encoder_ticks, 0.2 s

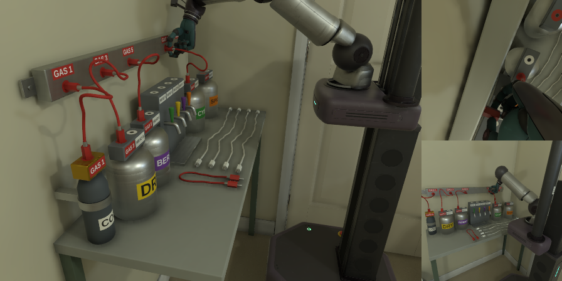R joints -21 57 -71 71 -97 -91 -117, 679 -11 335, 36 85 -39, 0 -42 -91, 3, tips 17 35 105, 19 61 109, 7 45 63, -10 43 56, -22 41 51. Torso joints 698. Base. Camera 250 1085 508, 22 -88 -41, -97 -24 0
1812,2694,1239,2858,945,1015,712,3,17,35,105,19,61,109,7,45,63,-10,43,56,-22,41,51,698,0,0,2048

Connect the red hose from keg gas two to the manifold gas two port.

1812,2693,1239,2860,944,1015,712,9,17,29,106,18,66,108,7,44,64,-11,43,57,-22,41,51,698,0,0,2048
